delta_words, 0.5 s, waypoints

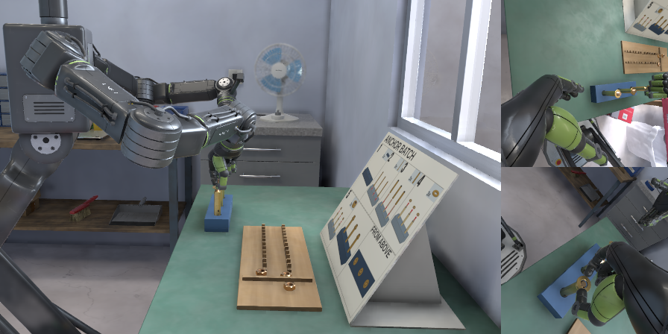R -77 337 1200, -2 100 2, -33 -2 94, 11, tips 18 28 107, 18 64 108, 6 44 64, -10 42 58, -22 41 52. L -88 252 1518, -47 36 -81, -74 -66 13, 96, tips 15 12 123, 21 -106 124, 4 -106 125, -13 -107 122, -28 -104 102. Base. Camera 441, 0 23 97, 100 -2 0

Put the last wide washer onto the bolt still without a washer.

R down 10 tipaway 0 close 11t498503499i501494498m500500500r500501499l500500500 L right 0t500500500i500500500m500500500 B500500500
